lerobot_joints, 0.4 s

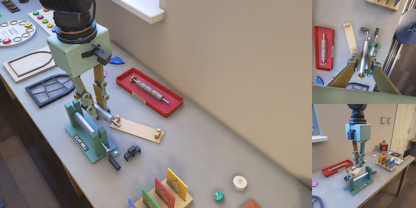R joints -37 41 113 -2 26 -59, 605 421 143, 2 -1 -100, -99 -13 -2, 23. Torso joints 155. Camera 390 -100 702, 45 53 -72, 76 -65 0
{"j1.pos": -36.7, "j2.pos": 41.1, "j3.pos": 112.7, "j4.pos": -2.3, "j5.pos": 25.5, "j6.pos": -58.8, "grip.pos": 13, "t1.pos": 155.5}

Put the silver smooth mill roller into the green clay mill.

{"j1.pos": -39.3, "j2.pos": 40.4, "j3.pos": 114.5, "j4.pos": 0.0, "j5.pos": 25.3, "j6.pos": -51.2, "grip.pos": 0, "t1.pos": 155.5}
